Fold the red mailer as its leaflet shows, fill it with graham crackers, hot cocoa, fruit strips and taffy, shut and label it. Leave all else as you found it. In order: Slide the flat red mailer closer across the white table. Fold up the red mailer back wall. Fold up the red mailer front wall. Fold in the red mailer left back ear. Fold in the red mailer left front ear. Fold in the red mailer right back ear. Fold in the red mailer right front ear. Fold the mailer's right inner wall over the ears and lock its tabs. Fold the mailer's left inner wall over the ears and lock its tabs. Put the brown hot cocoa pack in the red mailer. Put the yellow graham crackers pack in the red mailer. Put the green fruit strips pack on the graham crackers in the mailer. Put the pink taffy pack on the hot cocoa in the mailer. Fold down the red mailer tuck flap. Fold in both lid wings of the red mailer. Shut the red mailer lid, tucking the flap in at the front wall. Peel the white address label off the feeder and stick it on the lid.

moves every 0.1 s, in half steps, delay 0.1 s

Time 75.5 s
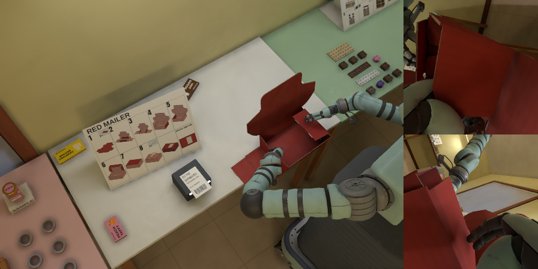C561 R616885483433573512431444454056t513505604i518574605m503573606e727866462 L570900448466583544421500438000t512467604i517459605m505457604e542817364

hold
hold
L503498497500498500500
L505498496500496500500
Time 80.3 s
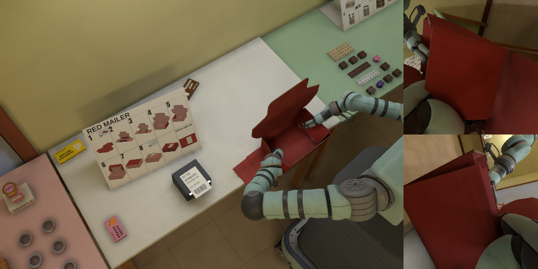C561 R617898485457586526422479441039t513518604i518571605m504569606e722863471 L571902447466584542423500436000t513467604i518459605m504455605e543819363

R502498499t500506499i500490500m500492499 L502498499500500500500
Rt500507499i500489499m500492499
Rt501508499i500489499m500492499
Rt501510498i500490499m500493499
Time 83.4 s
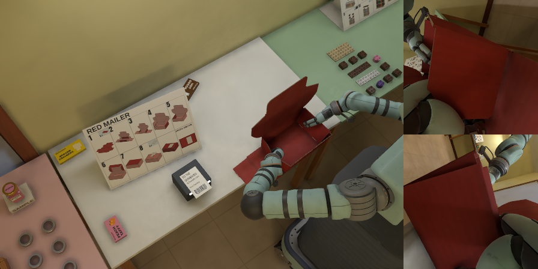C561 R617898486452585522424472441029t512523603i518565605m504564606e724862471 L571901447467584542423501437000t513468604i518458605m503455605e543818363

Rt500499500i500501500m500501500 Lt501501500i500498500m500498500
Rt500499500i500501500m500501500 Lt501501500i500498500m500497500
Rt500498500i500502500m500502500 Lt501505500i500492500m500494500
Rt501497500 Lt500505500
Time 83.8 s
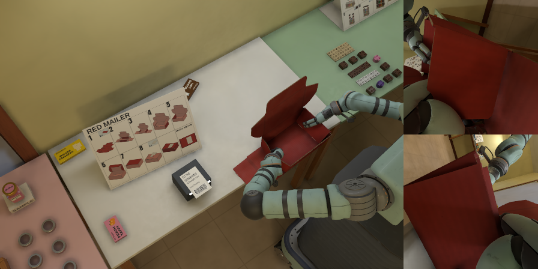C561 R617898486452585522424472441034t512521603i518568605m504567606e724862471 L571901447467584542423501437004t513471604i518455605m503452605e543818363

Rt500498500m501501500 Lt500505500i500494500
Rt500499500 Lt500502500
hold
Lt500499500
Ri500499500 L500498500503500503500
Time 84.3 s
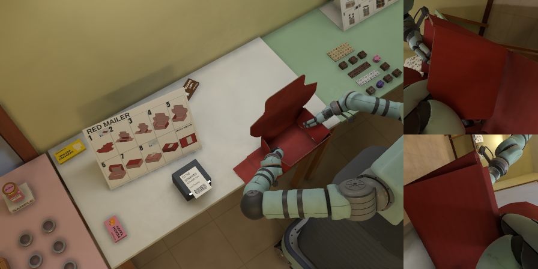C561 R617898486452585522424472441038t512519603i518570605m505569606e724862471 L571901447467584542423501437015t513476604i518448605m503448605e543818363

Ri501498500m500500499 L497498503510498509500
Rm499499499 L494500505517498514500
L492498506517500514500
Ri500498500 L494496508517500514500
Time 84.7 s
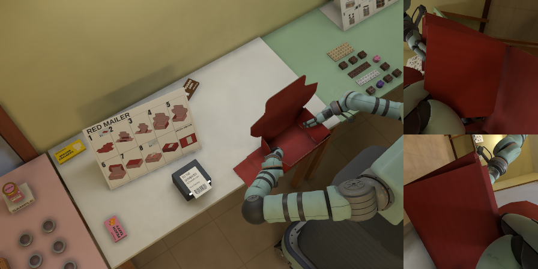C561 R617898486452585522424472441038t512519603i518569605m504569605e724862471 L570901448462580547423501436014t513475604i518448605m503448605e544823360

L495498507516500513500
L495498507513500510500
L496498508513500510500
Ri499498500m500499501 L495500507510500509500t499500500
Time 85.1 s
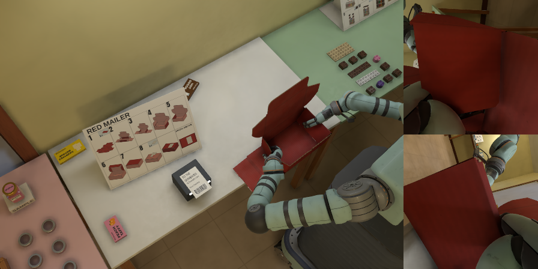C561 R617898486452585522424472441037t512519603i518569605m504568605e724862471 L569901450456572554423501436014t513475604i518448605m503448605e547829355

L497500503508500506500
Rm501499501
hold
hold
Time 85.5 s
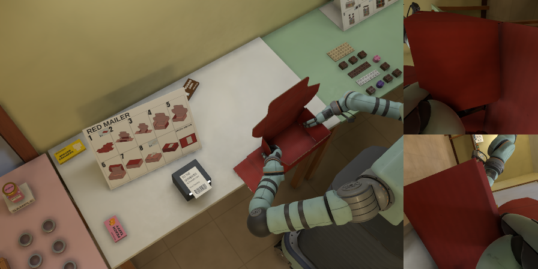C561 R617898486452585522424472441037t512519603i518569605m504568606e724862471 L568900451454568557423501436014t512475604i518448605m503448605e548832353

L501498502
L501496502
Ri500498499m500499499 L500494500
L502494499t500500501
L502494499
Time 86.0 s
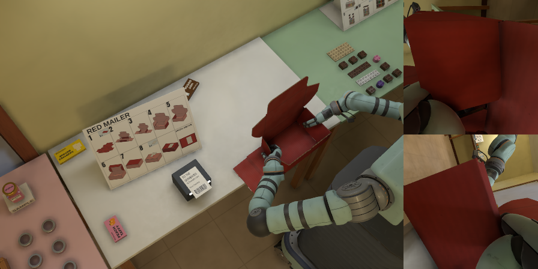C561 R617898486452585522424472441037t512519603i518568605m505568606e724862471 L567900451454568557423501436014t512475604i518448605m503448605e548832353

Ri500499500
Lt501499500
Lt501497499i500502500m500502500
Li500505500m500505500
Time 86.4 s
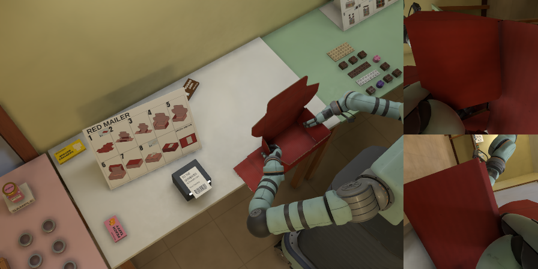C561 R617898486452585522424472441037t512519603i518568605m505568605e724862471 L568899451453567557423501436015t512475605i518448605m503448605e548832353

Ri500499501m499500501
Li500505500m500505500
Li500505500m500505500
Lt500501500i500505500m500503500
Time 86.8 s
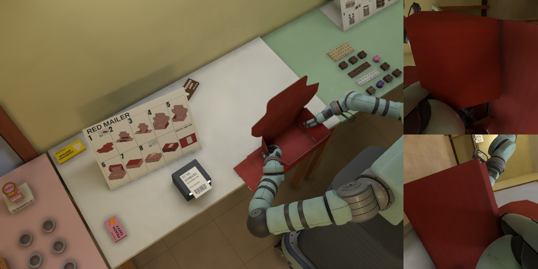C561 R617898486452585522424472441037t512519603i518569605m504568606e724862471 L568899451453567557423501436007t513473604i518453605m503452605e548832353

Rm500500499 Lt501489497i499507497m501503498
Lt503476490i499513492m501507495
Lt504468483i498517488m501511493
Lt504472485
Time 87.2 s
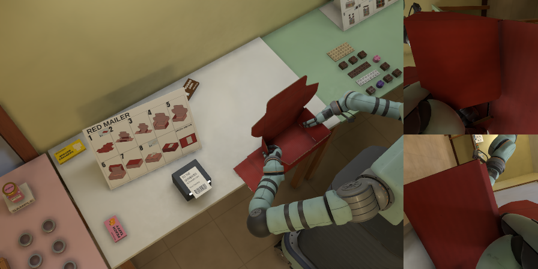C561 R617898486452585522424472441037t512519603i518569606m504568606e724862471 L568899451454567557423501436001t513469603i517458604m504453605e548832353

L500498500m500512494
Ri500498499 Li498517491
hold
hold
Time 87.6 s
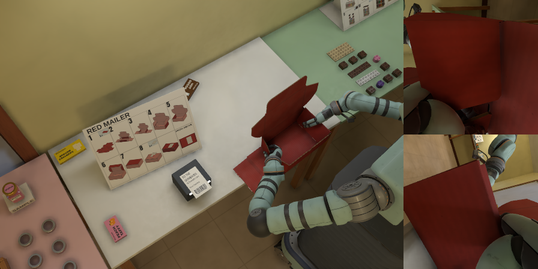C561 R617898486452585522424472441037t512519603i518569606m504568605e724862471 L568899451454567558423501437000t513467603i518458603m502454605e548832353

Rm501499500
hold
hold
Lm503513493
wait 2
L499500498496498498500
L499502498491498492500
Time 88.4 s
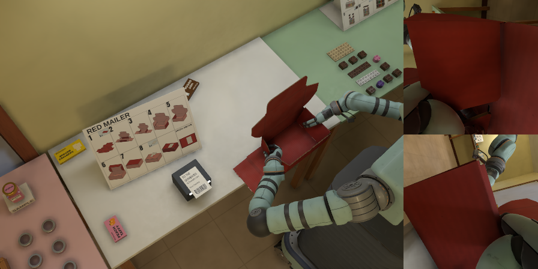C561 R617898486452585522424472442037t512519603i518569605m505568605e724862471 L568899451454568558423501437000t512467603i517458604m501454605e548831353

Ri501498501m500498501 L500504497488498489500
L502504496488498492500
Rm499498500 L499504496492500494500
hold
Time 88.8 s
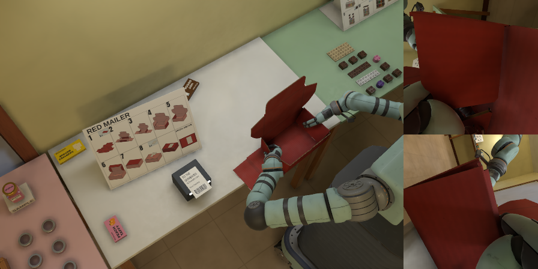C561 R617898486452585522424472441037t512519603i518568606m505568606e724862471 L569900451458575551423501436000t512467603i517458604m501454604e546826358

hold
hold
Ri499499499 L499504498
Rm500500499
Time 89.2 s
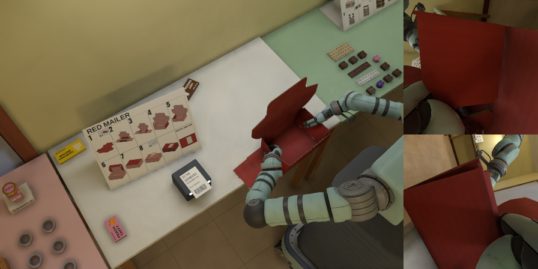C561 R617898486452585522424472441036t512519603i519568606m504567606e724862471 L569900451460576551423501437000t512467603i517458604m501454604e545825359

Rt500499501m500498499 L496504498
R500496503505500496500t500501501i500499500m500499499 L496504498t504474486i499518490m503513493
R498496507509498490500t500502501i500500501 L496504498498498501500
R495498507511498485500t500503500
